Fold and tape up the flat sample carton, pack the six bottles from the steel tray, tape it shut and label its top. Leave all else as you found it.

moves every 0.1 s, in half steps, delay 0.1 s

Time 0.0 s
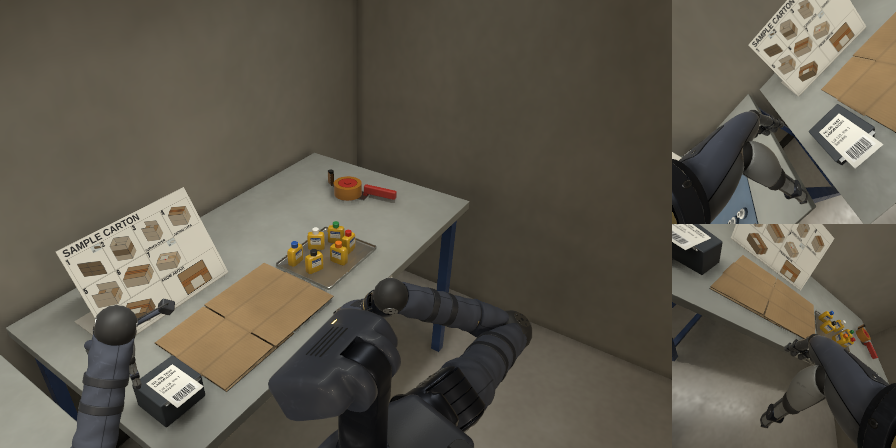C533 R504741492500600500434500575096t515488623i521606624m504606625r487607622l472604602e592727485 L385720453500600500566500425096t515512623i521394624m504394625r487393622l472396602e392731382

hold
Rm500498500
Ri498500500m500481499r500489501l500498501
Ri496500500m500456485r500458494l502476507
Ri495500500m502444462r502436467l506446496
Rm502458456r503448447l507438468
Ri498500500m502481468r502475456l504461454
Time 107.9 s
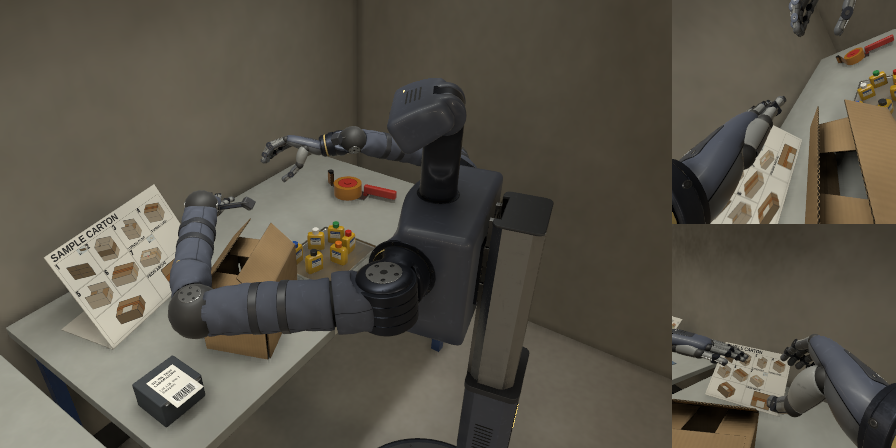C533 R454675591432567470428445542059t515510625i521584626m504584625r488584622l473587609e578682615 L418698548494596527520527406030t558397574i527356597m504347602r483356598l460378586e436666434

R539520571484524496500e559430497
R530516554487518497500e544468493
R527516551487518497500e530518486 Lt501501500
R536522567486522495500e530550478
R546526585482528494500 Lt499500500
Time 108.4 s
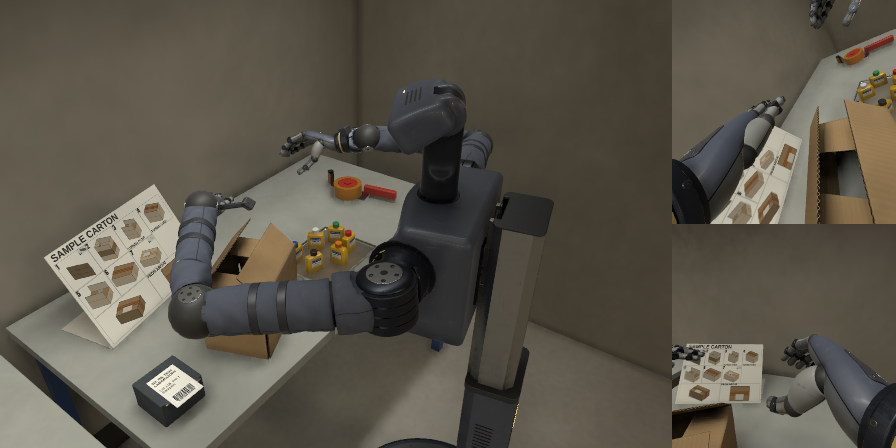C533 R463680609428565475438455564060t515509625i521584625m504584625r488585622l473587609e592673613 L418698548494596527520527406029t557396574i527356597m504347602r483356598l460378586e436666434

R556528591480532495500
R559528586480532495500
R563530577480530493500
R567530570479528491500
R573530562479524489500
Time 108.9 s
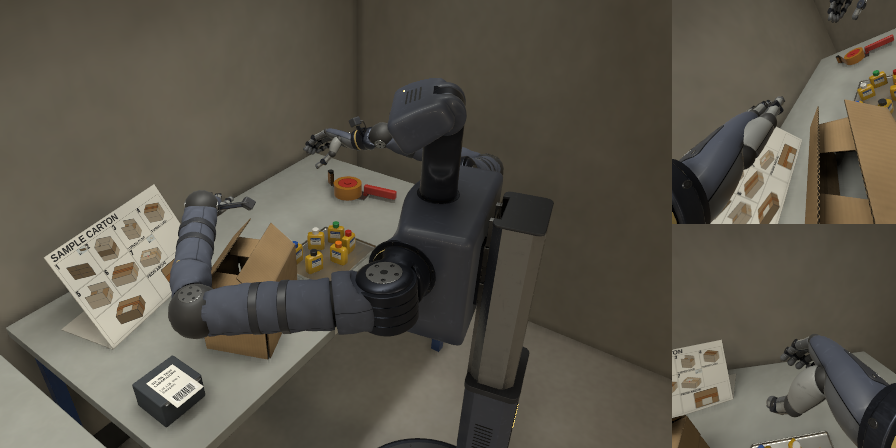C533 R478687632426565483456472585060t515509625i521584625m504584625r488585622l473587609e600688605 L418698548494596527520527406029t556396574i527356597m504347602r483356598l460378586e436666434

R580530554478518487500e530514474
R586532546478514485500
R592534539477512483500
R597534533475514484500
R599534531475514484500
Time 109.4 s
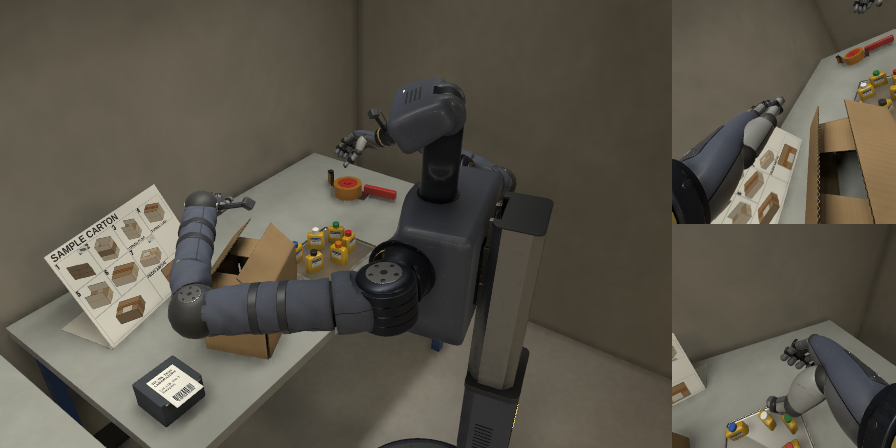C533 R500696646431570481470495595060t515509625i521584625m504584625r488585622l473587609e608694597 L418698548494596527520527406029t556396574i527356597m504347602r483356598l460378586e436666434

R598536529477514483500
R598536527477512483500
R597538525482514484500e527500475
R598540521488518485500e529500470
R599540516496522483500
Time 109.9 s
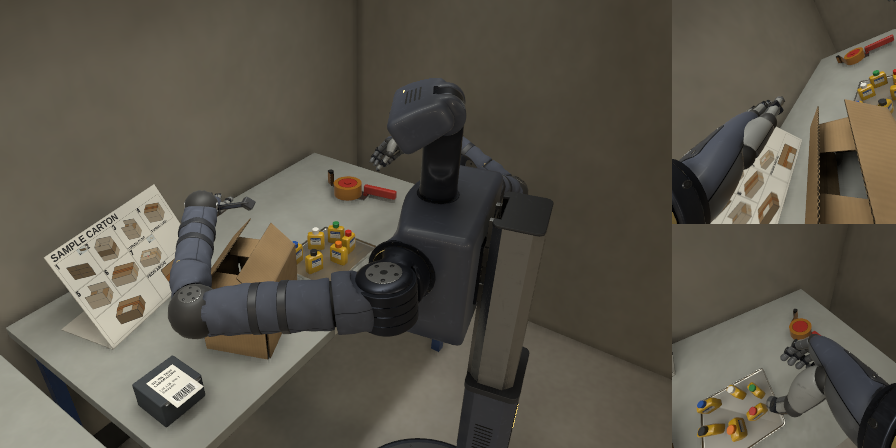C533 R527706653438575475483519597060t515509625i521584625m504584625r488585622l473587609e615697589 L418698548494596527520527406029t556396574i527356597m504347602r483356598l460378586e436666434

R599542514499524482500
R596542513501526481500
R596544511503526481500
R598544510504526483500
R598546510502526483500e526502456
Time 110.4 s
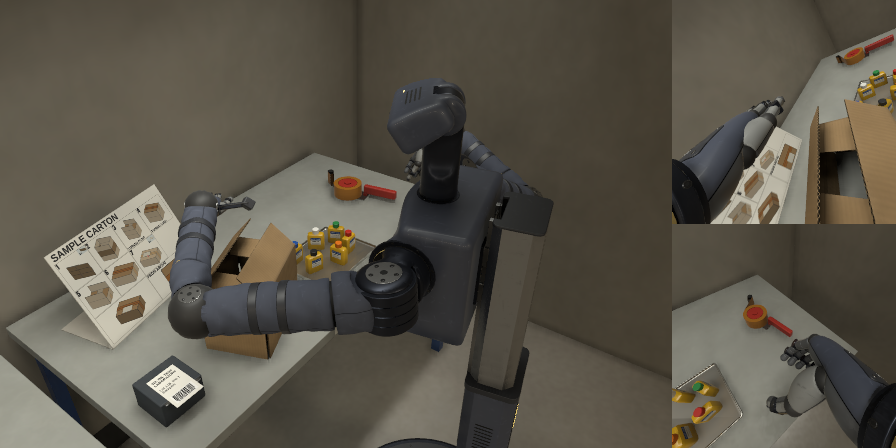C533 R554717658447584487509521597060t515509625i521584625m504584625r488585622l473587609e622699578 L418698548494596527520527406029t556396574i527356597m504347602r483356598l460378586e436666434

R598546512502524483500
R598546512503524481500e505522464
R596546511503526481500e496532466
R596546511502526483500
R596544511502526483500
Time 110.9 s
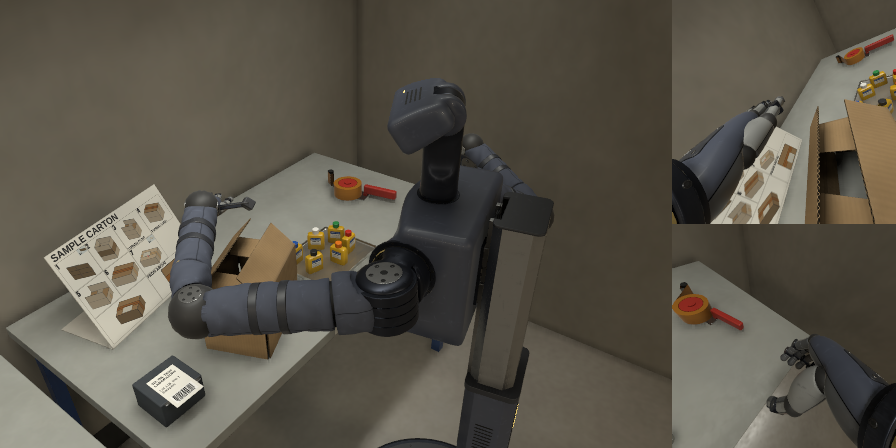C533 R581730662459591500534515593060t515509625i521584625m504584625r488585622l473587609e626704568 L418698548494596527520527406029t556396574i527356597m504347602r483356598l460378586e436666434

R598546510504526483500
R596546511504526483500
R596546511501526481500
R594546513501524481500e502500493
R594546511504524483500e501500498
